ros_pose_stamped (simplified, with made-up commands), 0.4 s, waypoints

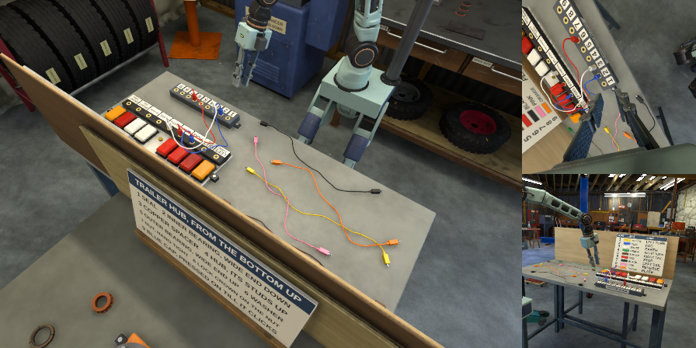R 451 -265 170, 32 -10 -94, -90 29 -34, 28. Base. Camera 1154 274 836, -50 -31 -81, -56 83 3
pose: {position: {x: 0.4507, y: -0.2648, z: 0.1698}, orientation: {x: -0.582, y: 0.795, z: -0.138, w: 0.100}}
gripper: {position: 0.0277}
base: {forward: 0.0000, left: 0.0000, turn_left: 0.000}

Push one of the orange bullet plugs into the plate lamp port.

pose: {position: {x: 0.5073, y: -0.1435, z: 0.1490}, orientation: {x: -0.694, y: 0.682, z: -0.229, w: -0.027}}
base: {forward: 0.0001, left: 0.0001, turn_left: 0.000}
